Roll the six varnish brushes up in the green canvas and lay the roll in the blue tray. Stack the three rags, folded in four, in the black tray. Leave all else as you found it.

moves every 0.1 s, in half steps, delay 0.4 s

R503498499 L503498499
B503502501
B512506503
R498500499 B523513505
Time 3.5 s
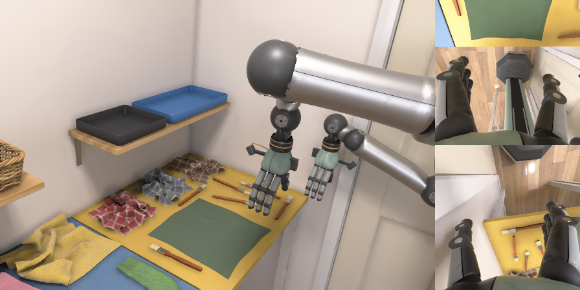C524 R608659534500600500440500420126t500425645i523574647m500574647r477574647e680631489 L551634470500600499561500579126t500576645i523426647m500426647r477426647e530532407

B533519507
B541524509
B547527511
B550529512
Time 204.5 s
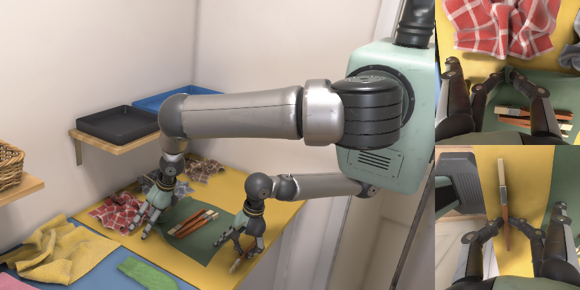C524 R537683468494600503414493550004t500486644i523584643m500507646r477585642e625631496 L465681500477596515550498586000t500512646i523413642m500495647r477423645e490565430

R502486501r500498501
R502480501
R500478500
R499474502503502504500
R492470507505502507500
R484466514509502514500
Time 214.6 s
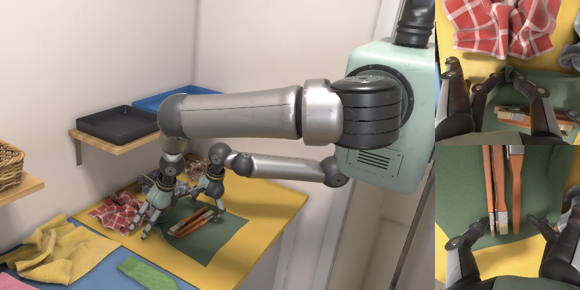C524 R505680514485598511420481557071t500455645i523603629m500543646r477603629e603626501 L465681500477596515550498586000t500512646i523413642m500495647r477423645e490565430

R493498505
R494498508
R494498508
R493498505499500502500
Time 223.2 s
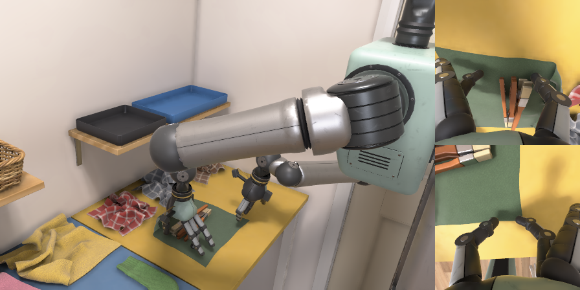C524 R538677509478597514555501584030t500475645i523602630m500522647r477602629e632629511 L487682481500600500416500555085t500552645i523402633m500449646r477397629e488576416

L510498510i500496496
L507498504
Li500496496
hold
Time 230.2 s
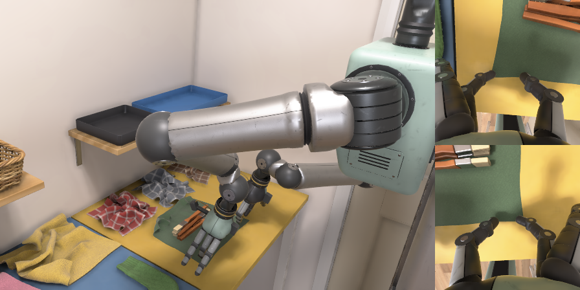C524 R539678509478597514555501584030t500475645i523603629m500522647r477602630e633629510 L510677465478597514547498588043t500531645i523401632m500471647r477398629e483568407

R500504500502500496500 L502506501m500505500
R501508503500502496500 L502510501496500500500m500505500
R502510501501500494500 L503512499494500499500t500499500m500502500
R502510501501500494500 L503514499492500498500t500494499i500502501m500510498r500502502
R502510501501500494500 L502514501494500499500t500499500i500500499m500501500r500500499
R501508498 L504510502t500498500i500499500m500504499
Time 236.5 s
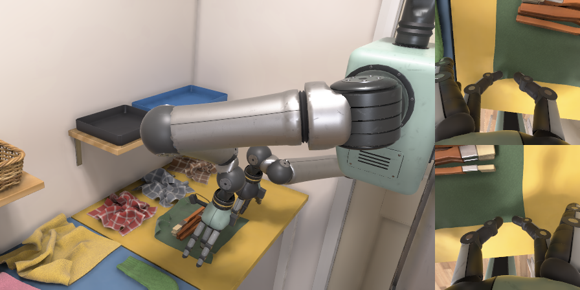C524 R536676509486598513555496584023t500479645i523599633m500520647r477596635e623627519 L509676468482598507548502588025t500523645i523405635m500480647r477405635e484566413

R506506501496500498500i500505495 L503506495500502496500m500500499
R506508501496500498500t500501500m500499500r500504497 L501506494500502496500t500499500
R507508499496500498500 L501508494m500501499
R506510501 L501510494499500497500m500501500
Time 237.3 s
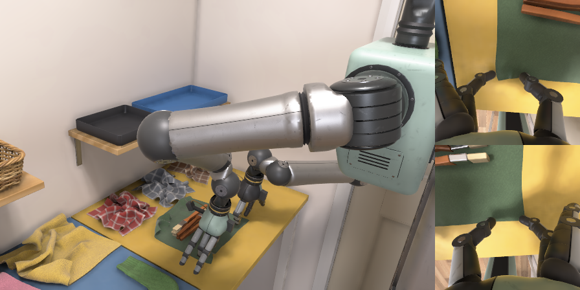C524 R538680509488599508555500584041t500470645i523598633m500528647r477603629e627629510 L510680465488599507550500587041t500530645i523398629m500471646r477398629e483568408

R503508499 L503508499
L503504499
R503504499
hold
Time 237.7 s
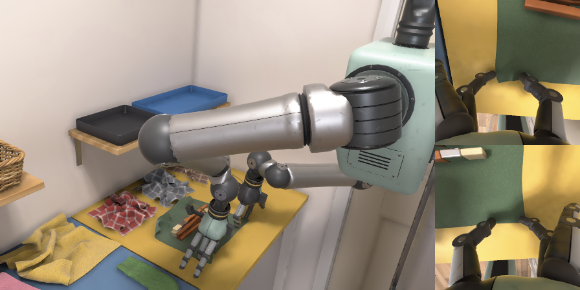C524 R538683509488599508555500584041t500470645i523598633m500528647r477603629e627630507 L510682465488599507550500587041t500530645i523398629m500472646r477398629e484569408

Rm500499500
Lm500500501
Rt500501500
R501504498t500505500m500495500 Lt500496500m500504500
L504504500
Lt500495500
R502504501t500505500m500496500 Lt500495500
Rt500505500m500496500 Lm500504500
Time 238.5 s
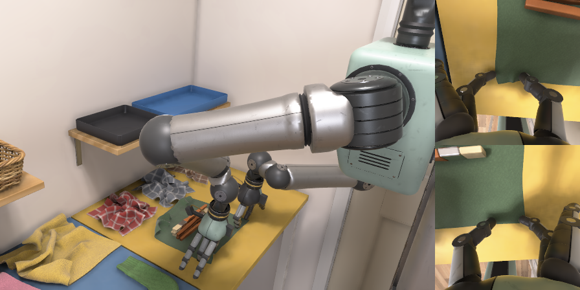C524 R538683509488599508555500584041t500470645i523598633m500528646r477603629e627630506 L510683465488599507550500587040t500530645i523398629m500472646r477398629e484570409

Rm500496500 Lt500495500
Rt500505500m500496500 Lt500495500m500504500
Rt500505500m500496500 Lm500504500
Rt500505500m500496501 Lt500495500m500504500
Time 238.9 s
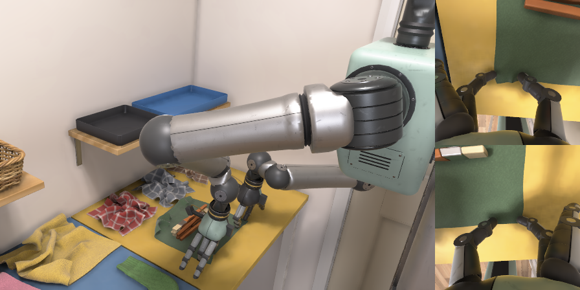C524 R538683508488599507555500584033t500473645i523598633m500524646r477603629e627630505 L510683466488599507550500587036t500526645i523398629m500473646r477398629e484570409

Rt500506500m500496501 Lt500495500m500504501
Rm500495500 Lt500495500m500504501
Rt500506500m500495500 Lt500495500m500504501
Rt500506500m500495500 L501504498t500495500m500505500
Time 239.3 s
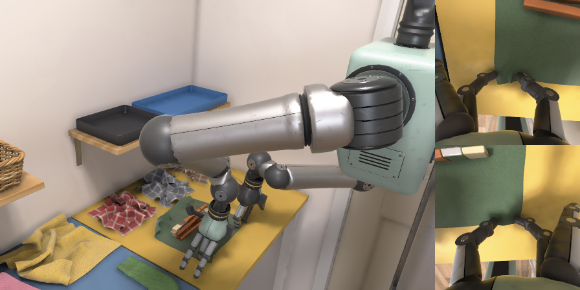C524 R538683508488599507555501584026t500475645i523598633m500519646r477603629e627630505 L510683466488599508550499587030t500524645i523398629m500476646r477398629e484570409

Rt500506499m500495500 Lt500494500m500505500
Rt500507499m500495500 Lt500494500m500506500
Rt500507499m500494500 Lt500494500m500505500
Rm500495500 Lt500494500m500505500
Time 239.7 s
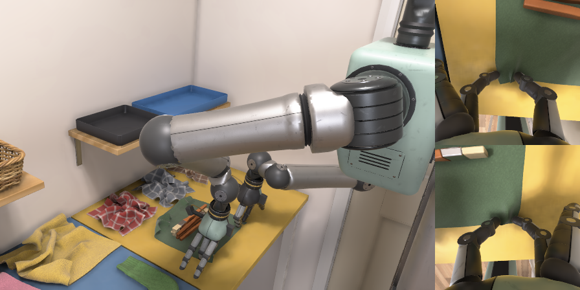C524 R538683508488599507555501584018t500479646i523598633m500514647r477603629e627630505 L510683466488599508550499587023t500520645i523398629m500479647r477398629e484570409

Rt500507500m500494500 Lt500493499m500505500
Rt500507499m500494499 Lt500493499m500505500
Rt500507499m500494500 Lt500492499m500505500
Rt500507497m500494497 Lm500506500
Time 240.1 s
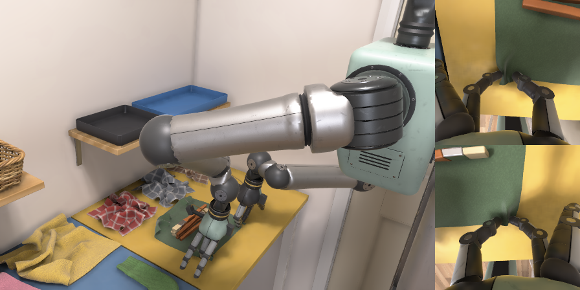C524 R538683508488599507555501584010t500481646i523598633m500508647r477603629e627630505 L510683466488599508550499587014t500517646i523398629m500485647r477398629e484570409

Rt500515494i500502498m500484491r500497503 Lt500498499m500506500
Rt500523490i500499501m500474483r500494505 Lt500499499m500506500
Rt500525488i500496503m500473481r500494505 Lm500506499
Ri500495504r500494505 Lt500495498m500505498
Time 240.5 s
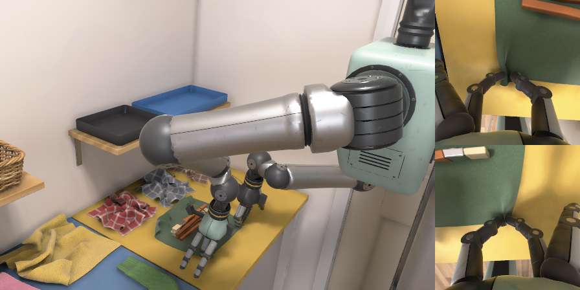C524 R538683508488599507555501584003t500482646i523598633m500503647r477603629e627630505 L510682466488599508550499587005t500513646i523398629m500490647r477398629e484570408

Ri500495504m500473482r500494505 Lt500486494i500504503m500516491r500504503
Rt500524489i500495504r500494505 Lt500479490i500506505m500526484r500506505
Rr500493505 Lt500476488i500506505m500529480r500506505
Li500506505r500506505
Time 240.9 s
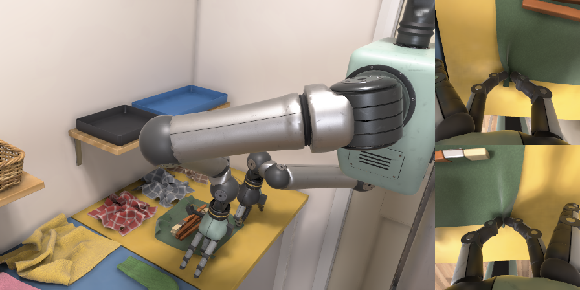C524 R538683508488599507555501584000t500484645i523595636m500500645r477598633e627630505 L510682466488599508550499587002t500515646i523398629m500495647r477398629e484570408

R504506502 L502504496i500506505m500528482r500506505
R502506501r500497502 L503504499i500507505r500507505
R501506498 L504504500i500507504m500527483r500507504
L505504503i500507504r500507504
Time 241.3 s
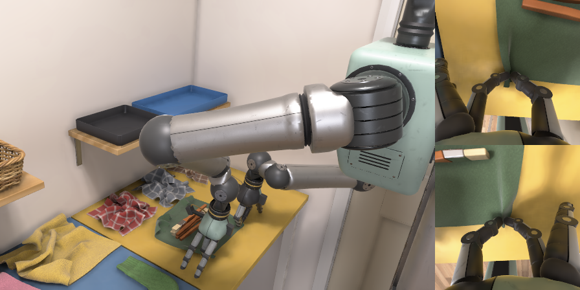C524 R538683508488599507555501584000t500484645i523589640m500500645r477591639e627630505 L510683466488599508550499587000t500514645i523403634m500497645r477403633e484570409

R501506498 L504502505i500507504r500507504
R500506496 L504502505t500482491i500507504r500507504
R498506495 L505502503i500507504r500507504
L505502503i500506503r500507503
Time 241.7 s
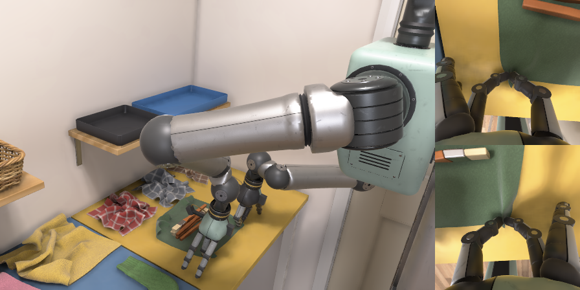C524 R537683508488599507555501584000t500484645i523587641m500501645r477588641e626630505 L510683466488599508550499587000t500509644i523411639m500500644r477411639e484570409

R500506496 L505502503i500505502
R499506493 L505502503m500527482
L504502505
R500506496
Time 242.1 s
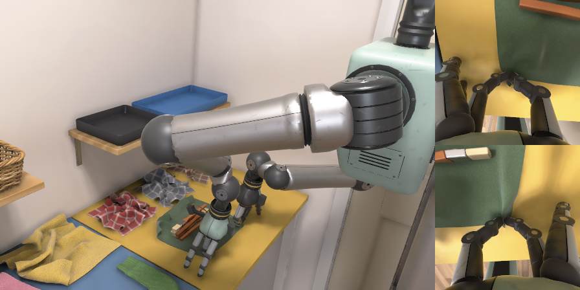C524 R537683507488599507555500584000t500484645i523587641m500501645r477587641e626630505 L511683467488599508550500587000t500509644i523419643m500498645r477419643e485570410

R500504496
hold
L502502501
hold
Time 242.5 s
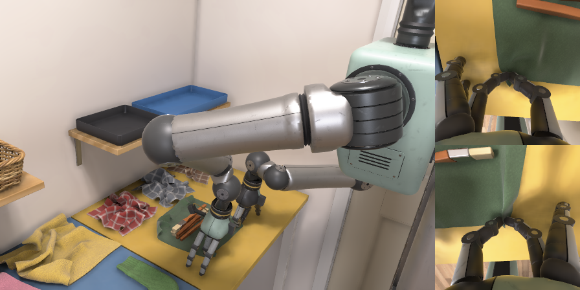C524 R536683507488599508555500584000t500485645i523587641m500501645r477587641e625630506 L511683468488599507550500587000t500509644i523423645m500498645r477422645e485571411

hold
hold
hold
R503502499 L502500501
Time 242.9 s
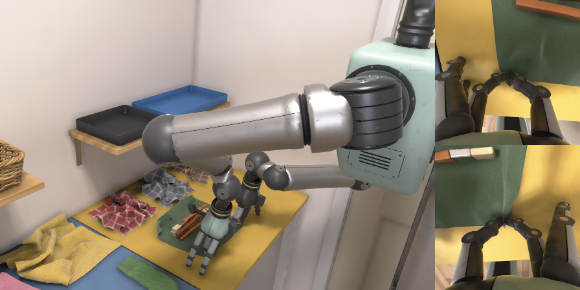C524 R536683506488599508555500584000t500485645i523587641m500501645r477587641e625630506 L511683468488599507550500587000t500509644i523423645m500498645r477422645e485571411

R501498498 L502496501
R501492498 L502490501
R500486500 L500484500t500483492m500524485r500501501
R498480504t500521491m500476485 L497480501t500489495i500501501m500515491
R496478503t500515494i500501499m500484491 L496478503t500492497m500512494
R499482502t500512495m500488494 L498482504
R498486504 L499488502t500490496i500499500m500514493
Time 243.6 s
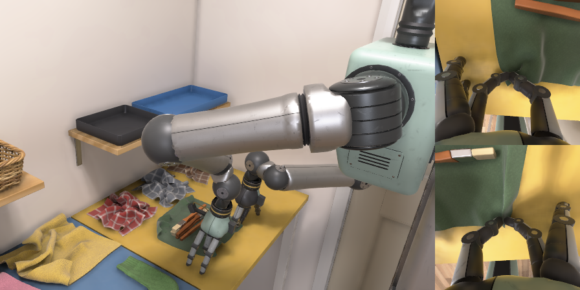C524 R536682506488599508555500584000t500484645i523587641m500501645r477587641e625630508 L511682468488599507550500587000t500510644i523423645m500498645r477422645e484570411

L500494500t500488495m500517491
Lt500486493i500499499m500520488r500499500
Lt500484492m500523486
Lt500482491m500525484
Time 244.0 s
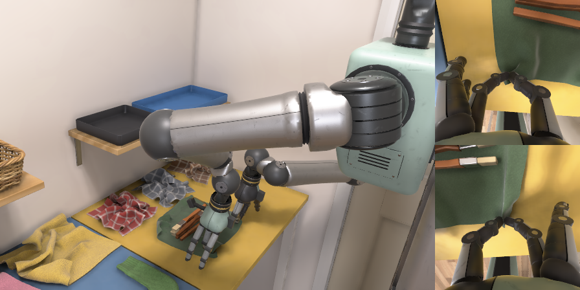C524 R535678507488599508555500584000t500484645i523585643m500501645r477587641e623629512 L510678469488599507550500587000t500510645i523423646m500498646r477423645e484567411

Lm500526483
L504498502t500492495i500493497m500514491r500494497
L504498502500502500500t500510499i500486492m500490499r500487492
L504498502t500523500i500481489m500473501r500480487
L504498505500502500500t500523501i500486491m500471502r500482488
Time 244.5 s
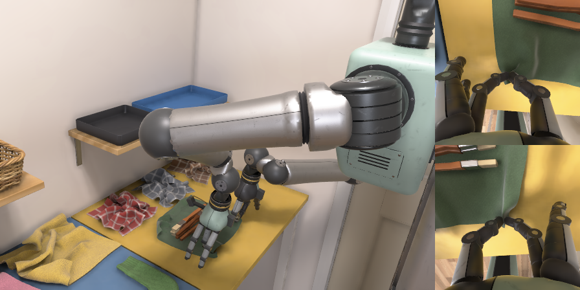C524 R535678507488599508555500584000t500484645i523584643m500501645r477587641e623629512 L510677469488599507550500587000t500509644i523422645m500498646r477422645e484567411

L506498506i500488491m500478502r500486490
L504500505500502500500i500492493
L504500505t500504500i500494495
L506498506500502500500t500501500m500499500
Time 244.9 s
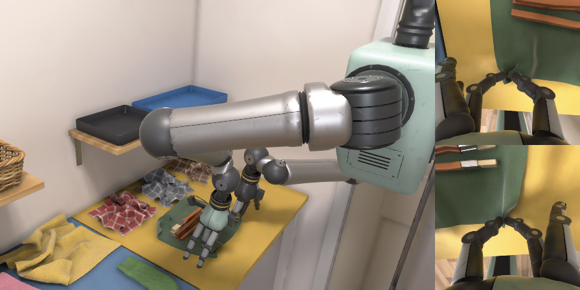C524 R535678507488599508555500584000t500484645i523584643m500501645r477587641e623629512 L511677470488599507551500586018t500520644i523407637m500484646r477408637e484567411

L507498504
L506498506500502500500
L504498505500502500500t500499500m500501500
L504498505500502500500
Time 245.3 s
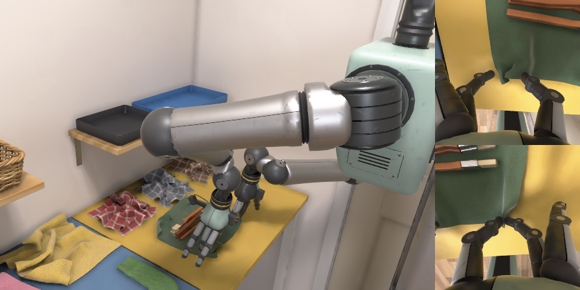C524 R535678507488599508555500584000t500484645i523584643m500501645r477587641e623629512 L511677471488599508552500585046t500533645i523397629m500469647r477398630e484568413

L505500503499502502500
L505502503499502502500
L505506503500502500500
L504510505
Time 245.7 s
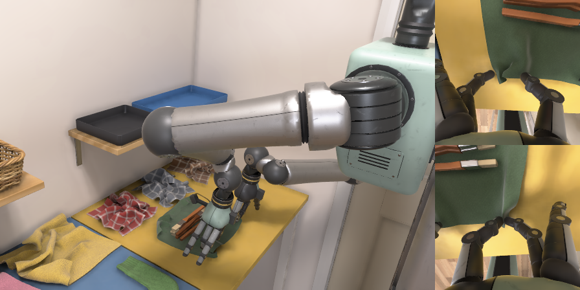C524 R535678507488599508555500584000t500484645i523584643m500501645r477587641e623629512 L512677472489599508554500584045t500532645i523397629m500469647r477398630e485568414

L504512502
L504514502
L504514502
L504512502
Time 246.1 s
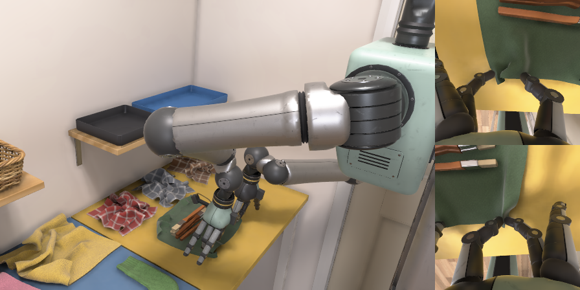C524 R535678507488599508555500584000t500484645i523584643m500501645r477587641e623629512 L513678473488599507555500584045t500532645i523397629m500470647r477398630e485568415

L503510499
L503508499
L501506498
L501506498
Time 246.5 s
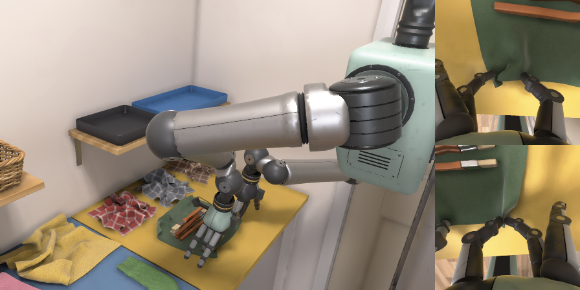C524 R535678507488599508555500584000t500484645i523584643m500501645r477587641e623629512 L513682474488599507555500584045t500532645i523397629m500470647r477398630e486571417

hold
hold
Lt500497500m500503500
Lt500496500m500504500
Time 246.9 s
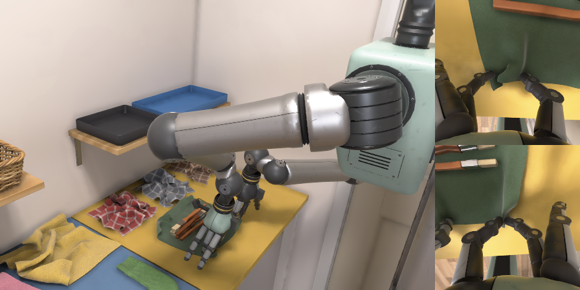C524 R535677507488599508555500584000t500484645i523584643m500501645r477587641e623629512 L513683474488599507555500584045t500532645i523397629m500470646r477398630e486571417

L502506501
Lt500495500
L501506498
Lt500496500
Lt500496500m500499500
Lt500496500
Lt500496500
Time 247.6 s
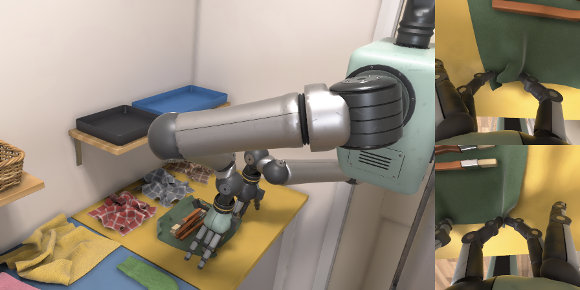C524 R535678507488599508555500584000t500484645i523584643m500501645r477587641e623629512 L513683474488599508555500584040t500528645i523397629m500470646r477398630e487571417

Lt500496500
Lt500496500
Lt500496500
Lt500496500
Lt500496500
Lt500496500
Lt500496500m500499500
Lt500496500m500499501
Lt500496500
Lt500496500
Lt500496500
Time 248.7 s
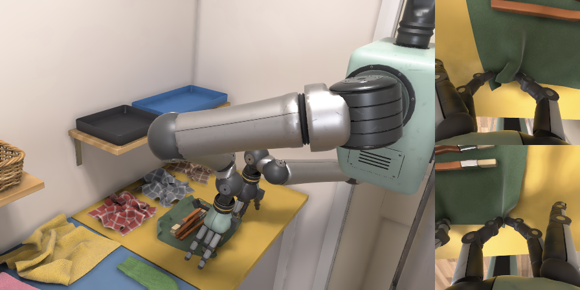C524 R535678507488599508555500584000t500484645i523584643m500501645r477587641e623629512 L514683474489599508555499584035t500521645i523397629m500468646r477398630e486571417

Lt500495500
hold
Lt500495500
Lt500495500
Lt500495500
Lt500494500
hold
Lt500493499
Lt500494498i500501501m500507499
Lt500486494i500505504m500520495r500503502
Lt500480490i500506505m500532489r500506505
Lt500478490i500506505m500530489r500508507
Rt500513495m500486493 Lt500482492i500506505m500521492r500507505
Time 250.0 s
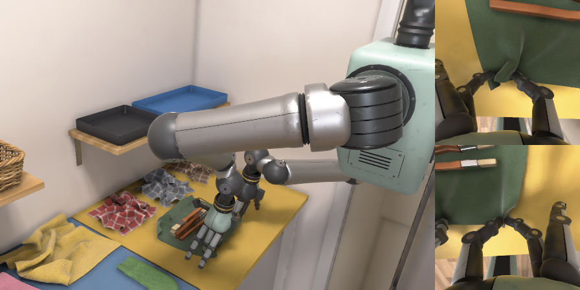C524 R535678507488599508555500584000t500484645i523584643m500501646r477587641e623629512 L514683475489599509555499584031t500516646i523397629m500467647r477398630e486571417

Rt500512495m500487493 L501500498t500484493i500506505r500505503
R503498499 L503500499t500484493i500507505r500504503
Lt500483492i500507505m500519492r500506504
L502502501i500504503r500506504
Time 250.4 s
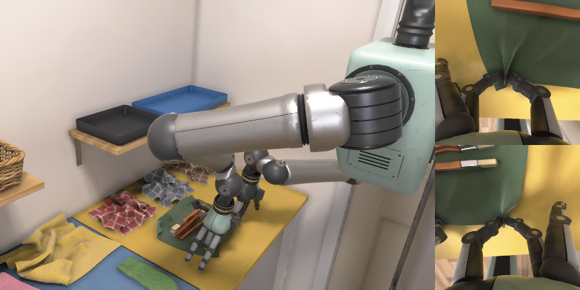C524 R535678507488599508555500584000t500484645i523584643m500501646r477587641e623629512 L513683474489599508555500584001t500506641i523403634m500487641r477406636e487572417

Lt500483491i500504503m500520491r500502501
L502502501i500502501m500521491r500501500
Li500501500r500501500
L504502502t500483491i500499499r500503502
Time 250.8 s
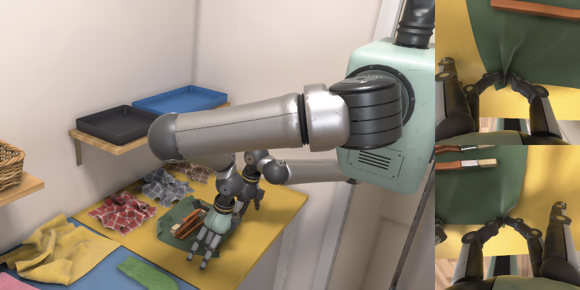C524 R535677507488599508555500584000t500484645i523584643m500501646r477587641e623629512 L514683474488599508555500584000t500504642i523410639m500486643r477412640e487572417

Lr500505502
hold
L504502502m500522491r500502501
Lt500483491r500504501
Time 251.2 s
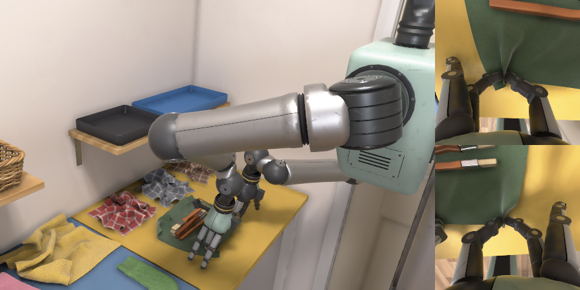C524 R535678507488599508555500584000t500484645i523584643m500501646r477587641e623629512 L514683475488599508555500584000t500504643i523416643m500486643r477415642e487572418

Lr500504502
Lm500523490
L502504501
Lt500483490
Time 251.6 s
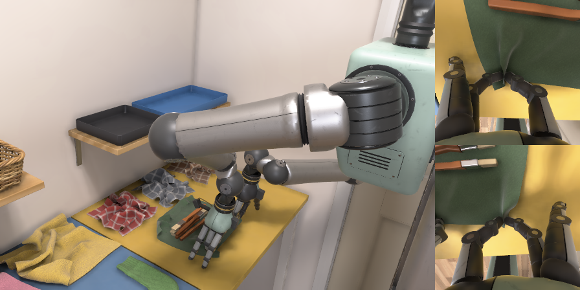C524 R535678507488599508555500584000t500484645i523584643m500501645r477587641e623629512 L514683475488599508555500584000t500503643i523416643m500486643r477418643e487572418

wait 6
R500498500 L500498500
R499496502 L499492502
R495494504 L494482506
R494492506 L492470507t500485492m500520492e494476503
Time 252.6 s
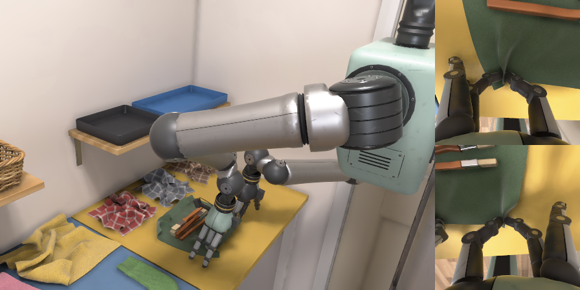C524 R535678507488599508555500584000t500484645i523584643m500501645r477587641e623629512 L514683475488599507555500584000t500503643i523416643m500485643r477421645e487572419

R492488507500502500500e483496507 L489464508500498500500t500490496m500511497r500501500
R489484508500506500500e477494513 L488464510500496500500t500493497m500507498
R488476510498510499500e475492516 L485466510501492498500t500492497m500508498
R485470512497510501500e474490520 L483466511501488498500
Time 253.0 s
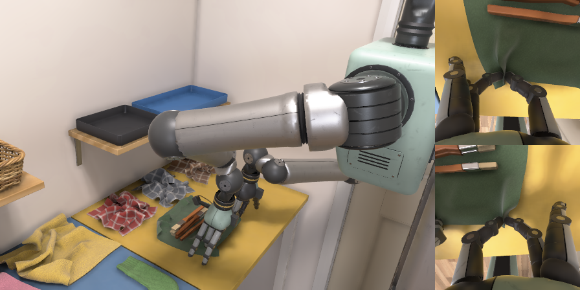C524 R534677508488599508555500584000t500484645i523584643m500501645r477587641e622628513 L513680477488599508554500584000t500503643i523416643m500485643r477422645e486569419

R482468513497514501500e469490520 L482468513501486498500
R481472515496516498500 L481472515499484497500t500492496m500509497
R477472517496518498500 L475472516500482496500r500499500
R475474518496520500500 L475474518502480496500m500510497
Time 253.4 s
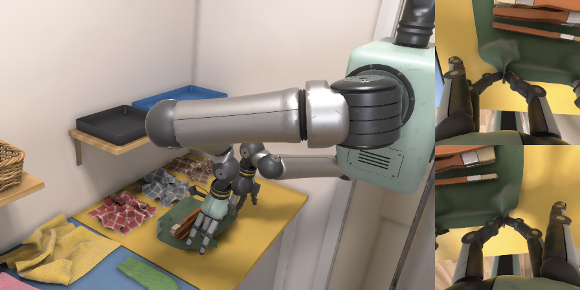C524 R531672510489599507560501580000t500484645i523584643m500501645r477587641e617626517 L509672479489599507549499587000t500503644i523416643m500485644r477423645e485564418

R475478518496520500500 L473480517501480498500
R475482518496520498500 L475482518500480496500
R473486522498522499500 L472486519500478496500
R473490522497522501500 L471490521499478497500
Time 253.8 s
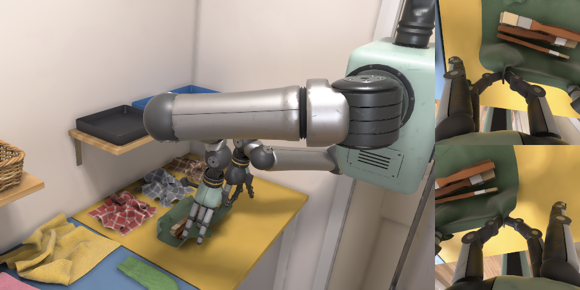C524 R526667514490599506569502572000t500484645i523584643m500501645r477587641e612625520 L505667482490599506539498592000t500503644i523416643m500485644r477422645e484562418

R471494521496522500500 L471496521499478497500
R473500522496522498500 L471500521501478498500
R473506522498520499500 L471506521501480498500
R473512522498518499500 L471510521501482498500
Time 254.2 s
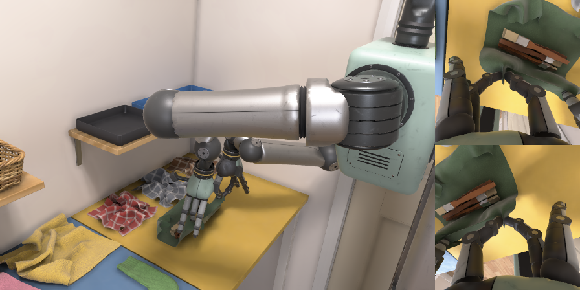C524 R519664519492600505581503558000t500484645i523584643m500501645r477587641e603622521 L497664487492600505521497598000t500503644i523416643m500485645r477422645e485560420

R474516520498518499500 L474516520499482497500t500491496
R477518517500516500500 L475520516499484497500
R481520515500514500500 L479520514501486498500
R484520514498512499500 L482520513501486498500
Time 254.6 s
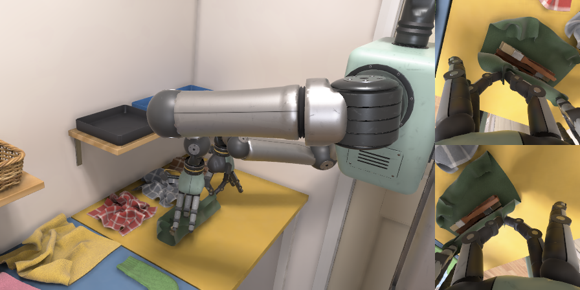C524 R513665523494600504588504547000t500484645i523584643m500501645r477587641e598621518 L491665491494600504508497600000t500503644i523416643m500485645r477422645e486561422

R489514508500510500500 L488516510500490500500
R494508503500506500500 L493510505
R499504502 L497502501502498501500
hold
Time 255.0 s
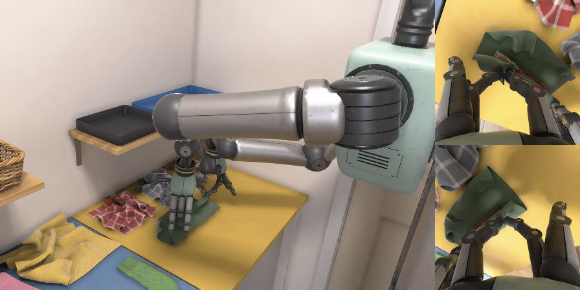C524 R507670528496600503594503535000t500484645i523584643m500501645r477587641e589619511 L485670495496600503494497600000t500503644i523416643m500484645r477422645e488565428

hold
hold
hold
hold
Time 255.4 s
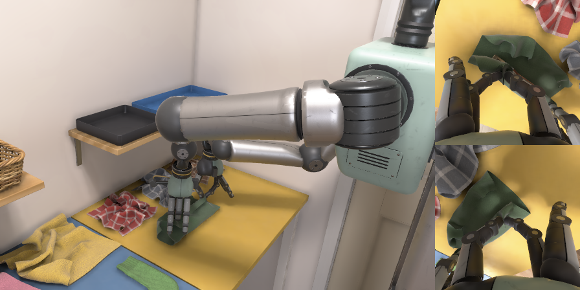C524 R506672528496600503595503532000t500484645i523584643m500501645r477587641e588618509 L484671496495600503492496600000t500502644i523416643m500484645r477422645e489566428

hold
hold
hold
hold
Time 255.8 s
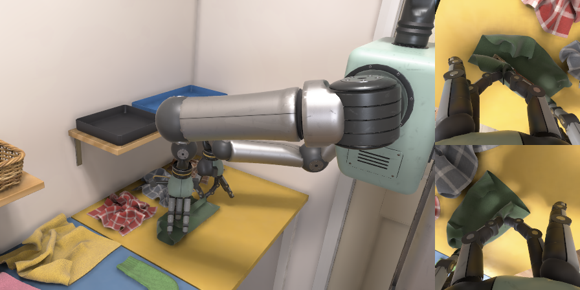C524 R506672528496600503595503533000t500484645i523584643m500501645r477587641e588618509 L484671496495600503492496600000t500502644i523416643m500484645r477422645e489566428

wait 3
R502498501500498500500 L500500500500504500500
R499502502500496500500 L499502502500510500500
R496506503502490501500 L496506503497518501500
R496508503502486501500 L496508503497526501500
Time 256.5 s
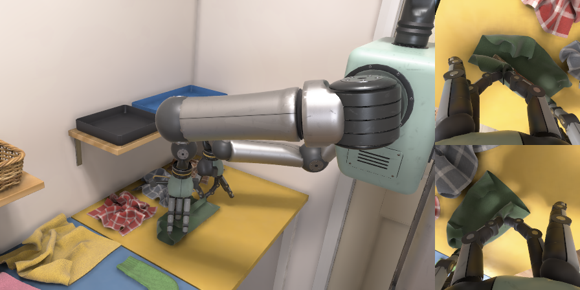C524 R506672528496600503595503533000t500484645i523584643m500501645r477587641e588618509 L484671496495600503492496600000t500502644i523416643m500484645r477422645e489566428

R497510505500484500500 L495508504499530502500
R497512505501480498500 L494510503499534502500
R498512504503480499500 L494510503499534502500
R498510504502480501500 L495510504499534502500t500490495m500512496
